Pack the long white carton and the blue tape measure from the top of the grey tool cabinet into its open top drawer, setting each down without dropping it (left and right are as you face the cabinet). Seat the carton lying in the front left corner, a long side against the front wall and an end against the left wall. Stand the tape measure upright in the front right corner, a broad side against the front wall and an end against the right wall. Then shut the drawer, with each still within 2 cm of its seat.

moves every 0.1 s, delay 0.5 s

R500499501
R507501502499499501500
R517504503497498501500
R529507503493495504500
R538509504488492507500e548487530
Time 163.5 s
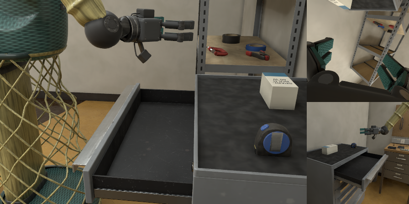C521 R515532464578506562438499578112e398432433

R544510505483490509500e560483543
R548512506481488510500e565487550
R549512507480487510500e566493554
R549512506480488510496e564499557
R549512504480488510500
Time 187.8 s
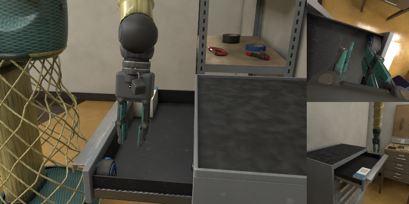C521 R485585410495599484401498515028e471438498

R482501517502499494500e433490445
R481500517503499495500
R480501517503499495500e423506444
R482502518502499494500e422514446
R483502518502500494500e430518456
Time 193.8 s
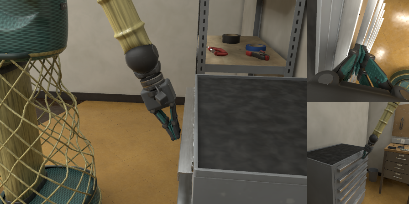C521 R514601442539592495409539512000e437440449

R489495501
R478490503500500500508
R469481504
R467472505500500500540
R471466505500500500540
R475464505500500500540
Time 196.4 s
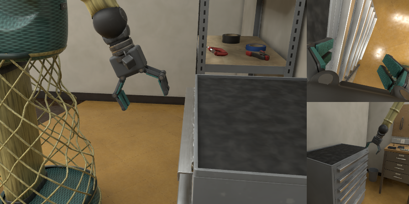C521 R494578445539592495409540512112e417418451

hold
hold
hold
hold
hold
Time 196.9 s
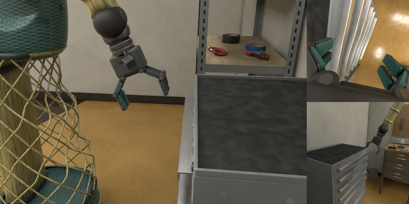C521 R494578445539592495409540512112e417418451

hold
hold
hold
hold
hold
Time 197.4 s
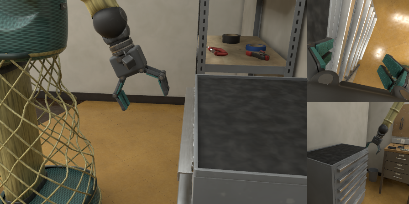C521 R494578445539592495409540512112e417418451

done
